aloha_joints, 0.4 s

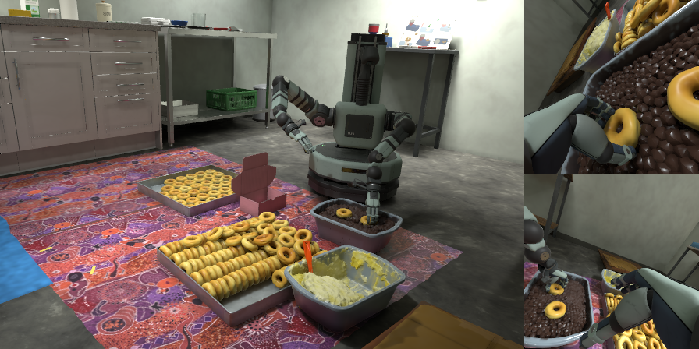R joints 154 46 1 107 -18 -19 -39, 527 -226 364, 8 52 -85, 88 36 31, 81, tips 13 -10 103, 18 87 105, 3 90 105, -11 90 102. L joints 98 1 43 66 39 11 -15, 635 65 111, 0 -1 -100, -100 -6 0, 57, tips 13 -5 104, 17 -74 105, 3 -75 105, -10 -69 102. Torso joints 18. Base. Camera 2334 -89 834, -93 -18 -31, -20 98 4
[1.714, 0.025, 0.752, 1.148, 0.675, 0.185, -0.255, 0.70, 0.013, -0.005, 0.104, 0.017, -0.074, 0.105, 0.003, -0.075, 0.105, -0.010, -0.069, 0.102, 2.685, 0.809, 0.026, 1.872, -0.311, -0.339, -0.681, 1.00, 0.013, -0.010, 0.103, 0.018, 0.087, 0.105, 0.003, 0.090, 0.105, -0.011, 0.090, 0.102, 0.018, 0.000, 0.000, 0.000]

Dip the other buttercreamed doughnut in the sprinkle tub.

[1.712, 0.050, 0.744, 1.149, 0.637, 0.179, -0.305, 0.67, 0.013, -0.007, 0.104, 0.017, -0.073, 0.105, 0.003, -0.075, 0.105, -0.010, -0.069, 0.102, 2.686, 0.822, 0.040, 1.872, -0.291, -0.341, -0.689, 1.00, 0.013, -0.010, 0.104, 0.018, 0.088, 0.105, 0.003, 0.090, 0.105, -0.010, 0.090, 0.102, 0.017, 0.000, 0.000, 0.000]
